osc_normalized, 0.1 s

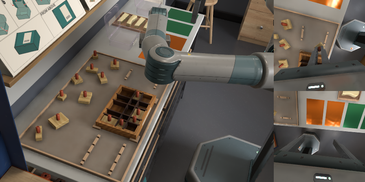R 482 -202 261, 0 0 -100, 0 -100 0, 128. L 578 141 120, 1 0 -100, -91 -42 0, 14. Base. Camera 251 1202 953, 25 -70 -66, -91 -40 8

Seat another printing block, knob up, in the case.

[0.000, 0.000, 0.000, 0.000, 0.000, 0.000, -1.00, -0.028, 0.130, -0.002, 0.004, 0.004, -0.178, 0.99, 0.000, 0.000, 0.000]
